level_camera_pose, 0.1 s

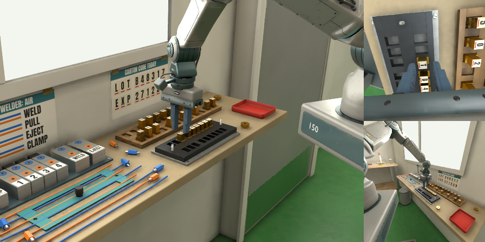R 12 509 1223, -1 100 -1, -80 0 60, 29. Base. Camera 1329, 1 37 93, 100 -3 0
R503627556499600499420500560029 B500500500

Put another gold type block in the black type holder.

R494625559500600499420500560029
